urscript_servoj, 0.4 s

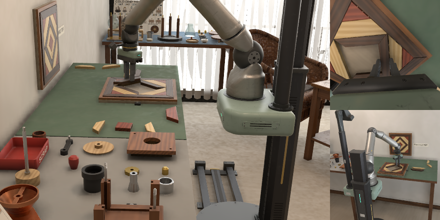R joints -15 39 -47 107 37 50 85, 508 -170 53, 1 1 -100, 71 -71 0, 24. Torso joints 452. Base. Camera 370 1724 569, -1 -94 -33, -100 0 3
servoj([-0.2601, 0.6769, -0.8136, 1.8649, 0.6462, 0.8785, 1.4781])
rq_move(198)
set_torso([0.452])
set_base([0.000, 0.000, 0.0000])

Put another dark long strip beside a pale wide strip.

servoj([-0.2340, 0.6735, -0.7916, 1.8727, 0.6704, 0.8665, 1.4483])
rq_move(254)
